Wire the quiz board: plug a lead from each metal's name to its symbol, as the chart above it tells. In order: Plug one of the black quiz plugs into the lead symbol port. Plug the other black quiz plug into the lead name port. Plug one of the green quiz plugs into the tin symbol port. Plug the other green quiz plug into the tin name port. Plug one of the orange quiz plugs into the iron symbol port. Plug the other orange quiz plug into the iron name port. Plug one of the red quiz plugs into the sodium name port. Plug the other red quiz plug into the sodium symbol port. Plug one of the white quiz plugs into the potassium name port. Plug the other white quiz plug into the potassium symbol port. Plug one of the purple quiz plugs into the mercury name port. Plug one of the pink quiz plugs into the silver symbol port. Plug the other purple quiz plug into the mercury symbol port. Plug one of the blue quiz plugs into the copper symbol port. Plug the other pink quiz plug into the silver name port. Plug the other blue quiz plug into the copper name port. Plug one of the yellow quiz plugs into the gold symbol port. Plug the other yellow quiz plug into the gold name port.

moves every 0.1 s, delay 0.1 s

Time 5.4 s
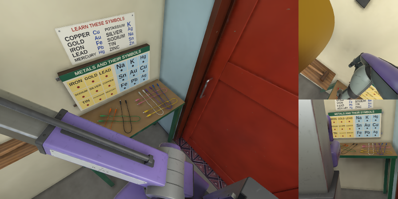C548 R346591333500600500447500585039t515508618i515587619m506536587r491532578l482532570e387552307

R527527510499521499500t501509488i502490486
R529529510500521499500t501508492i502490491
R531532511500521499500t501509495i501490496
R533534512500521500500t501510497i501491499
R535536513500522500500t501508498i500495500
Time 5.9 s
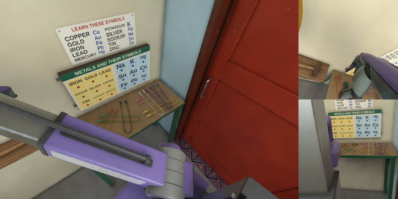C548 R360606338500600499479501598018t517521605i517572605m506536587r491532578l482532570e393566307

R536537513499521499500t501504499i501496500
R537538513499521499500
R538539514499521499500t500501500i500498500
R538540514500521499500t500502500
R539540514500521500500t500501499i500497498
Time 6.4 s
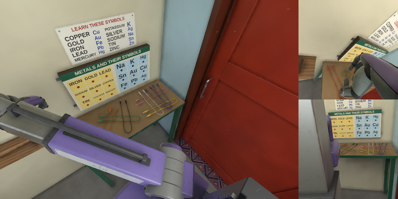C548 R377625344499600498514502599011t517527604i518568605m506536587r491532578l482532570e401582311

R539541514500521500500t500505498i501492497m500498496r500499496l501499497
R539541514499521500500t500499500i500499500m501500500r500500499l501500501
R539541514499521499500t500500501i500502501m500500501
R540541515499521499500t500499501r500500502l500501502
R539541515500521499500
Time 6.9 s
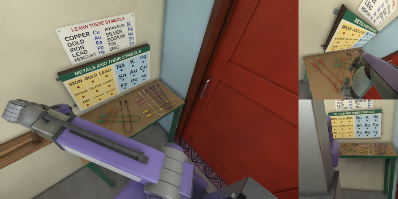C548 R396646351498600497547504588008t517528604i518567605m506536587r491532578l482532570e410599318

R539541514500521500500
R538540514500521500500r500500499
R537539514499521500500
R536537513499521500500
R535535513500521500500
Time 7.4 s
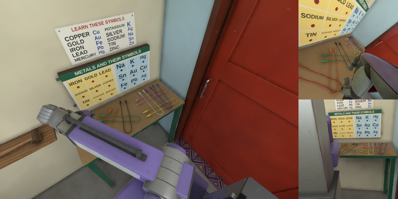C548 R413666357496600497575505566008t518528604i518567605m506536587r491532578l482532570e420615326

R533534512500521500500
R531532511500521500500
R529531511499521500500
R527529510499521500500
R525527510500521500500
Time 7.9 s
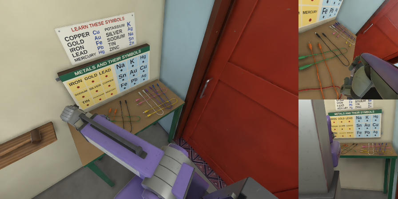C548 R428682362495600498593505536008t518528604i518567605m506536587r491532578l482532570e427628336

R524524509500519500500
R522522508500517500500
R519519507500513500500
R516516506500509500500
R511511504
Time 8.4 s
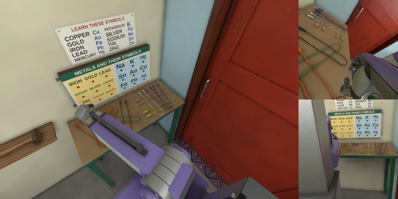C548 R437692366494600500599506511008t518528604i518567605m506536587r491532578l482532570e432636344

R506505502
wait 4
R501499501
hold
hold
R501499500
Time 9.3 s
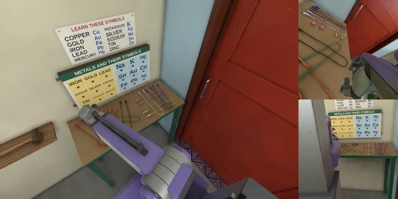C548 R439694367495600500599505510008t518528604i518567605m506536587r491532578l482532570e433637345

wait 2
R503499507501500500500
R505500515503499500500
R508500526507498500500
R509501534510496501500
R511501543511496501500
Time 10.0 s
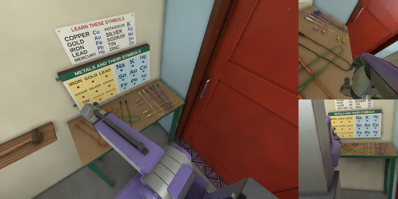C548 R441694375494600507599505513008t518528604i518567605m506536587r491532578l482532570e435638348

R513502550512495501500
R514502555512496501500
R513502555512496501500
R511503556512496501500
R510505556512495502500
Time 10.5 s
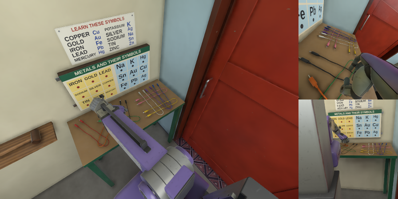C548 R447695401492597524598503520008t518528604i518567605m506536587r491532578l482532570e441641362

R508507555513495502500
R505508554513495502500
R501510549511496502500
R497511542508497502500
R495511530505498501500
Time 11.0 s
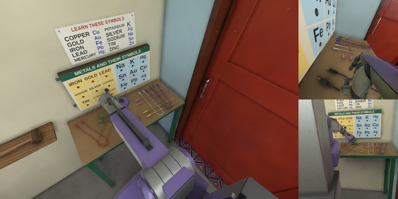C548 R448700426487591539596502528008t518528604i518567605m506536587r491532578l482532570e443648376

R494509521
R496505511502500500500
hold
hold
hold
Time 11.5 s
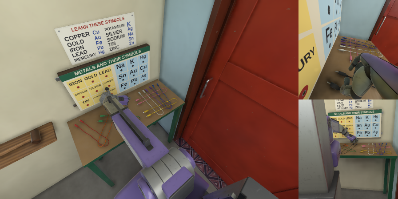C548 R446702432486590541596502528008t518528604i518567605m506536587r491532578l482532570e442652380

R504505504500500502500t500501500i500499500
R507511509499500503500t500504499i500496499m500500498r500499498l501500499
R509514512499500504500t500501500i500499500m500501500r500500499l501500500
R508514511499500504500l500500501
R506514507m500500501
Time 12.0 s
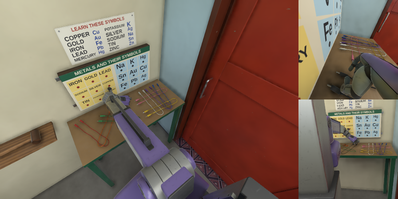C548 R449707435482590540596506528006t518530604i518565605m506537586r491531578l482532570e445655384

R503515503l500500501
R500514500
R500513500
R500511500
R501508500
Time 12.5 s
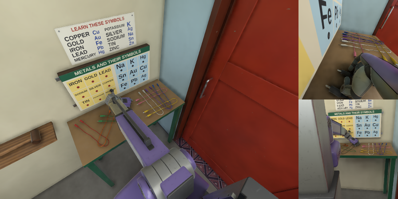C548 R450713436482590540596507528006t517529604i519565604m506536587r491532578l481532570e446660385

R500507499t500502500i499500501
Rt500505500i499498502
Ri499498502
Ri500498502
Rt499504500i500498502
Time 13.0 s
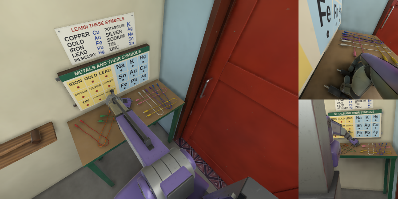C548 R449714436482590540596507528001t519532603i519561602m506536587r491532578l481532570e446661385

Ri500498502
Ri500498502
Rt498501501i499502502
Rt499502499i500499501m500500499r500499499l501500499
Rt499506498i500496499m500498496r500499496l502499496
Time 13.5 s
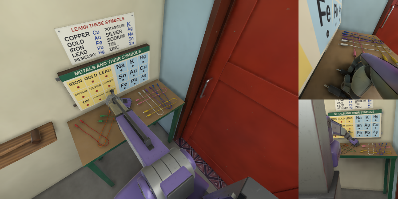C548 R449714436481590540596507528000t519535603i519558602m506536587r491532578l482532570e446661385

R500505501t499507497i501494498
Rm500498496r500499496l502499496
Rt499508497i501493498m500498496r500499496l502500496
Rm500498496r500499496l501500496
Rm500499496r500499496l501499496
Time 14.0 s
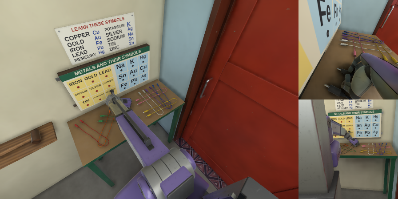C548 R449714436481590540596507528000t519537603i519557602m506533581r492530573l483531563e446661385

Ri501493497m500499496r500499496l501499496
R500503501m500499496r500499496l501500496
R500501501m500499496r500499496
R500497501m500499496r500499496
R500493501m500500496r500500496l500501499
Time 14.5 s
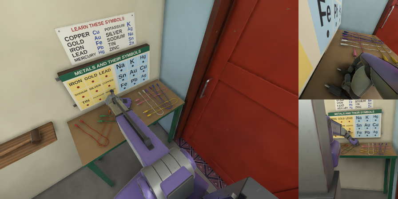C548 R449714436482590540596507528000t519537604i519558603m507532575r492528568l484531558e446660385

R500489501
R501487500t500504497i501495498m500500497r500500497l500500499
R503486498t500502498i501497499m500501498r500500497
R506486495501500501500r500501498l500500501
R510484492499500503500m500501501l500500502
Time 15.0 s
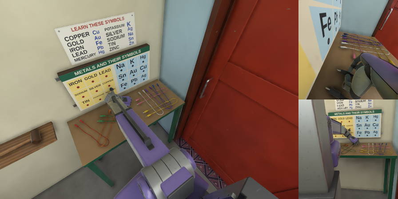C548 R450708436481590540596507528000t518537604i519558604m507533571r492529565l483531556e447655384

R515483492495500505500i500496498
R517482494492500507500
R517485497491499508500
R516487500490498509500
R516489502490498509500
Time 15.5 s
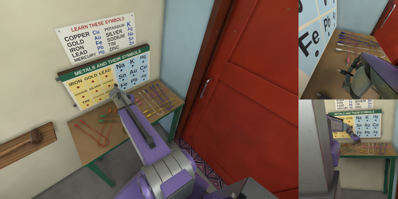C548 R457701433471591530594521527000t518537604i519558604m507533572r492529565l483531557e457645385

R517489504490498510500
R517490504491498510500
R517490506492497510500
R516491507493497511500
R517491508493496511500
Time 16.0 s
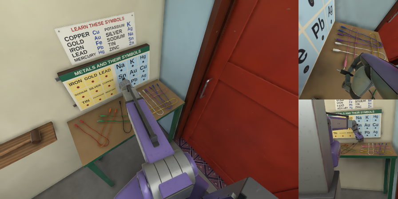C548 R464696435455588515587541527000t518537604i519558604m507533572r492529565l483531557e471638393

R517492509494496512500
R516493510495496512500
R516493511495496512500
R515493511496495512500
R514493511497495513500
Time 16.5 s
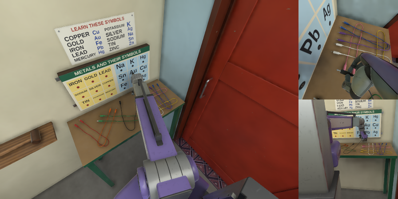C548 R471692439437578504576559528000t518537604i519558604m507533572r492529565l483531557e487634401

R512494512498494513500
R511495513498494513500
R510495516499494513500
R509494520500494513500i501495497l501500502
R505494523501496510500t501502499i501496497
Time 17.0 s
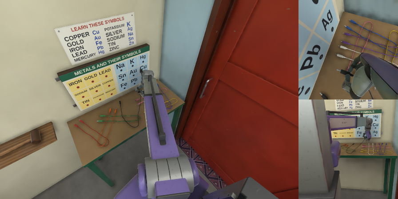C548 R475689446422563495558575533000t518537604i519558604m507533572r492529565l483531557e501635411

R500496525501497505500
R495497521m500500501
R493498516501499500500
R495498510
hold
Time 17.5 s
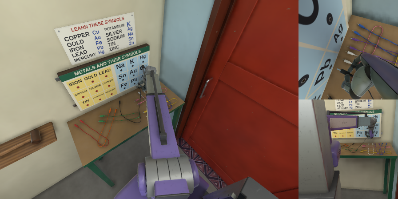C549 R473688455420559493553577536000t519536604i519558603m507533573r492529565l483531558e502635420

R499499501
hold
hold
hold
hold
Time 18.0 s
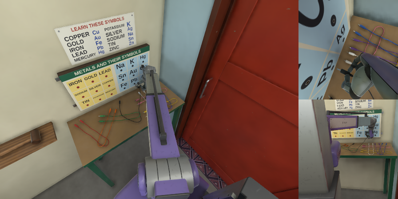C549 R473688456420559493553577536000t519536604i519558603m507533573r492529565l483531558e501635421

R498499502500498500500t500504497i501496498
R496499505501496501500t500505497i501495498m500500499l501500501
R495499506501496501500i501494497m500500498l501500500
R496499505t500506497i501493497r499500498
R497499504
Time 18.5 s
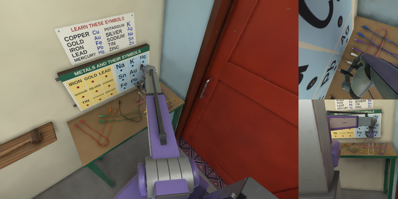C549 R471688458420559490551577538000t519536604i519557603m507533571r492529565l483531557e501635423

R498499503t500507497m500500499
R499499502
R499499501
hold
Rt501507496i501494496
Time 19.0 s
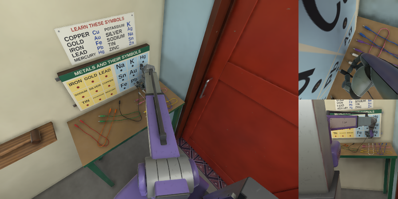C549 R471688459419559491551577538000t518537605i520556603m507533570r492529565l483531557e500635425

hold
R501499500500501500500
R502497502500502500500t501508495
R502496502500502500500
hold
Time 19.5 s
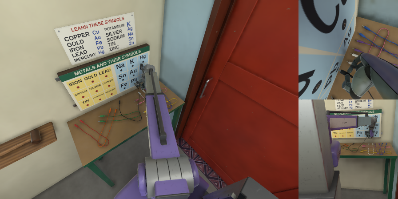C548 R471687460419558492552577537000t518537605i520556603m507533570r492529565l483531557e500635425

Rt501509495
Rt501508495i501494497l501500500
Rt501510494i501493496
Rt502513492i502490494r500500498
Rt502514491i502489493l500500501
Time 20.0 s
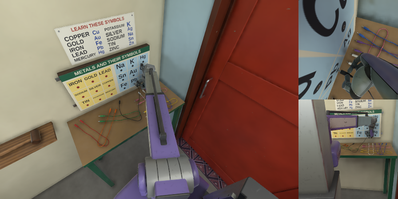C548 R471687460419558492552577537000t518537605i519556603m507533570r492529564l483531557e500635425

R500499501t502512493i502492495
Rt502512492
Rt502514491i501490494l501500500
R498500501t503516489i501488492
R497500503t503518487i501486490
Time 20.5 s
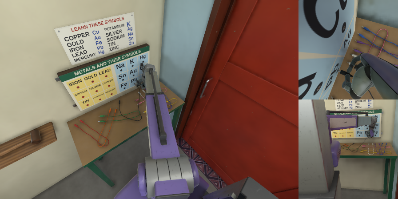C548 R471687460419558492552577537000t518537605i521556603m507533570r492529564l483530557e500635425

R496499504t504520485i502485488
R496499504t504522483i503483488
R496500505t505523481i504483487
R497500505i504484488
R496500506
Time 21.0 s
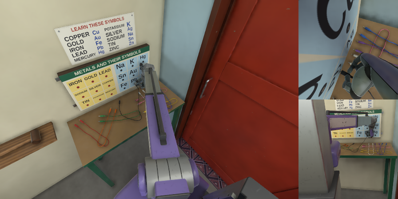C548 R470687462419558492552577537000t517537606i520555602m507533570r492529564l483530557e499635427

R495500506
R494500507
R496501506t503520486i503487491
hold
hold
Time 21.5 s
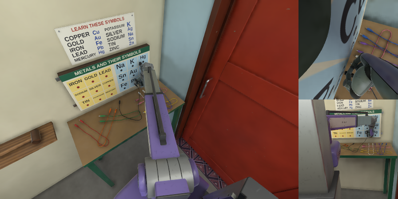C548 R469686464419558492552577537000t518541603i521550600m507533570r492529564l483530557e498634429

Rt503521485i503487489
Ri503486488
R500500500
Ri503487488
hold
Rt504520484i504488487
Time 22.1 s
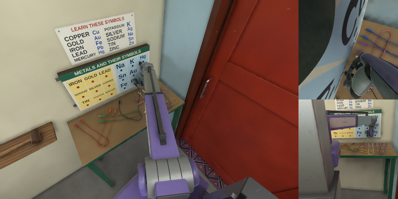C548 R468686464419558492552577537000t517541604i521550600m507533570r492529564l483530557e498634429

Rt504519484
Rt502516487i503491490m500499498r500499497l501501498
R501501499t501511492i502495494l501500497
Rt501508494i502497496r500499498l500500498
Rt500503497i501502499m500500503r499500503l500500502
Rt499493500i499511503m500501507r499501507l500499507
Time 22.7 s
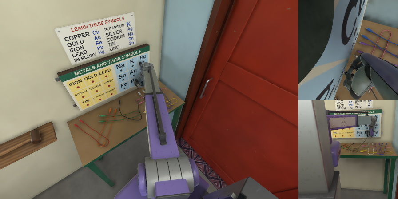C548 R469686464419558492552577537000t518541603i520551599m507532568r492528562l483531554e498634429

Rt498487502i498518505m500502511r499502513l500502512
Rt499486503i498516505m499504515r500501508l500501510
Ri498509503
R501498499t501495500r500501503
R506494500i499501501m500501503r500501503l500501502
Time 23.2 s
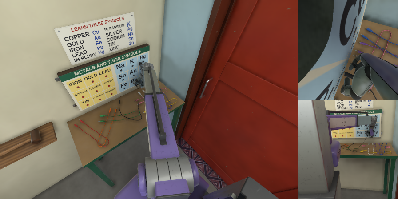C549 R469687464419558492552577537010t516527605i518569604m506535585r492530574l482531566e498634429

R512491500l500501502
R517492492t500501500r500501503l500501502
R517496484t500501500l500500504
R512498484l500500503
hold
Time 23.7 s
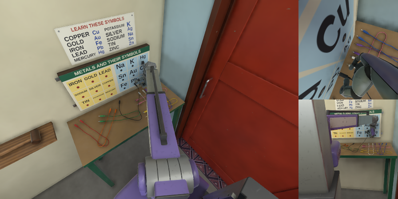C549 R475684460419558492552577537011t517527604i518569605m506536587r492531578l482532569e504632424

hold
Rt500501500
hold
R500500499
R501500499
R501500498t500502500i500499500
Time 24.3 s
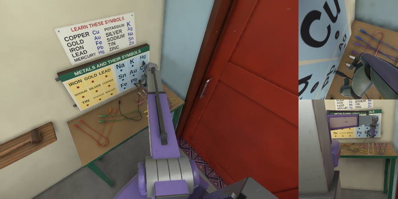C549 R475684459419558492552577537010t517528604i518569605m506536587r492531578l482532570e504632424

R501500499t500504500i500498500
hold
Ri500498500
Rt500502500i500498500
hold
Rt500502498i500497498m500500499r500500498l501500500
Rt500498500i500501500m500501500r500500499l500500501
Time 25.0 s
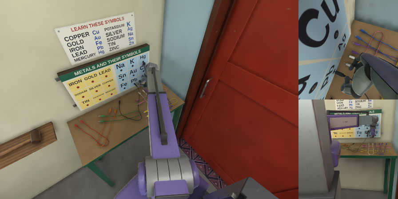C549 R476685459419558492552577537003t517533603i518565604m506536586r492531578l482532570e504632424

Rt500499499i500501499
Rt501506497i502494497m500499498r500499497l500500499
Rt500500501i500501500m500500501r499500500l500501501
Rt500499501m500500501
Rt500505499i500498499m500500499r500500499l501500499
Rt499499500i499502501m500501500r501500500l501500501
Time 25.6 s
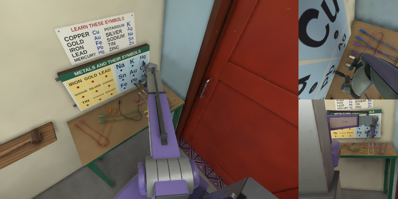C549 R476685459419558492552577537003t518534604i518566604m506536587r491531578l481532570e504632424

Rt500500499m500501500r501500500
Rt501504498i501497498m500499498r500499498l501500499
R498502499t500498501i500502501m500500501r499500500l500501501
R493506498t500499501
R489510497502503501500t500501500i500499500m500500499r500500498l500500499
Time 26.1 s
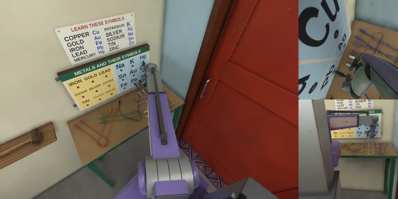C549 R475686459419558492552577537001t518535603i518566604m506536586r491531578l482532570e503633424

R487512496505508504500t501508496i501492496m500498496r500499496l501499496
R490510496506509504500t501511494i502489493l502499496
R495505498504506503500t500495502i499503502m500501502r500500502l501501502
Ri498506504m500501503r500501503l500501504
Rt499491504l500501502
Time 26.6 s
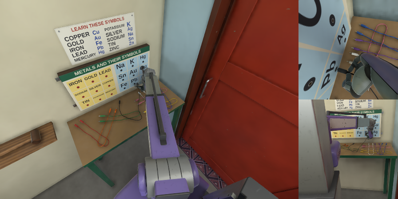C548 R471689459417555503552577537000t517536602i519563603m506536585r491531577l482532569e501638418

Rt500496502i500499501m500500502l500500502
Ri500498499
R500499499
Ri500498499
hold
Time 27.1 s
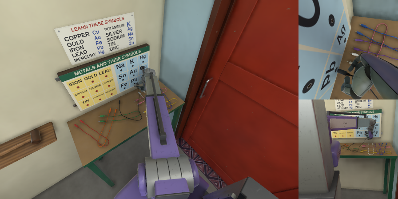C549 R471689458417555503552577537002t518532604i518563604m506536587r491532578l482532570e501638418

hold
Ri500499500
Ri500499500
hold
Ri500499500
Ri500499500
Ri500499500
Ri500498500
hold
hold
Ri500498499
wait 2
Ri500499500
Ri500499500
hold
Ri500499500
Ri500499500
hold
Ri500498499
Rt500503499i500500499m500500499
Rt501510495i502495495m500499497r500499496l501500498
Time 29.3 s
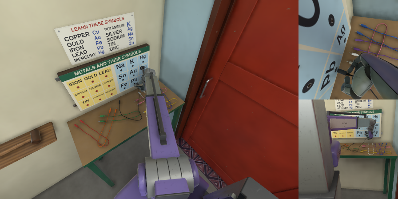C549 R471689458417555503552577537000t517532604i519556603m506536587r491532578l482532570e501638418

Rt500503500i500501500m500501500r500500499l500501500
Rt500502501
Rt501507497i500496498m500500499r500499499l501500500
Rt502515491i502488492m500498496r500499496l501499497
Rt503519486i504484487l502499496
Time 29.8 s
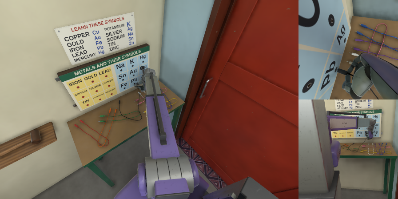C548 R471689458417555503552577537000t517537604i520555601m506536586r491531577l482532569e501638418

R500499500t503520486i504484488m500498496r500499496l502499496
R499498502m500498496r500499496l502500496
R498498503m500499496r500499496l501499496
R496498504i503485490m500499496r500499496l501499496
R495499504t504520486m500499496r500499496l500499496
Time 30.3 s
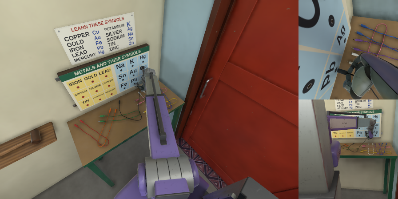C548 R471689459417555503552577537000t517539603i520553600m507533579r492530572l483531562e500638419

R495499505i504484489m500499496r500499496
R494499506t504520485m500499496r500499496l500500498
R493499507m500499496r500500496l501501498
R494499506
R494499506m500500497r500500496l500501499
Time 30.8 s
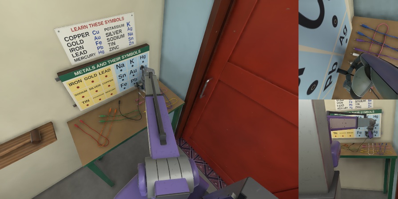C548 R470689460417555503552577537000t517539604i520553600m507532574r492529567l483530558e499638420

R493499507
hold
Rm500500498
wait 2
R497500503
R501501499t504520485
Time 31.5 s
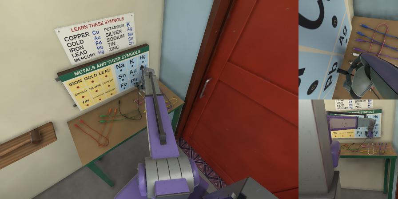C548 R472689457416555505553577536000t517539604i520553601m507532570r492528564l483531557e501638417

R501501499t503514489i502490493m500500503r500501502l501500503
Rt501503497i499502501m500502511r500500503l501499507
Rt500494500i498511504m500502510r499501509l499501509
Rt501492500i498513505r499501507l499502511
Rt500491500i498513504m500501503
